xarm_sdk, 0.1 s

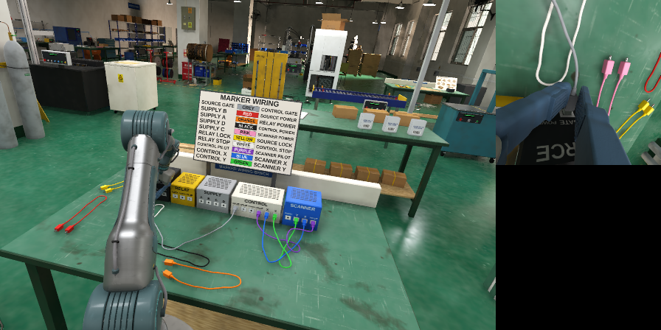R 678 164 850, 6 33 -94, 21 92 33, 13. Base. Camera -337 -197 1481, 91 -3 -41, 0 -100 8
arm.set_servo_cartesian([677.8, 164.0, 849.7, 160.6, -0.5, 167.5])
arm.set_gripper_position(120)
base.move(0.0, 0.0, 0.0)

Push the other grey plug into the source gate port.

arm.set_servo_cartesian([684.3, 162.9, 850.4, 160.5, -0.2, 167.6])
arm.set_gripper_position(0)
